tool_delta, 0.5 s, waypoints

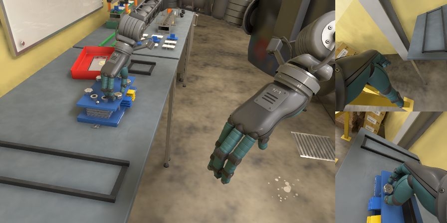R -150 446 761, 1 100 0, -56 0 -83, 35, tips 15 21 124, 24 74 125, 6 68 123, -10 40 66. L 145 305 326, 0 100 0, 85 0 53, 96, tips 15 12 123, 21 -106 124, 4 -106 125, -12 -107 122. Base. Camera 533, 3 56 83, 100 -5 0

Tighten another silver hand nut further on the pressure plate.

R502502503500501477487t500507500i500492500m501495502r500501500 L498500499500500500500 B500500500
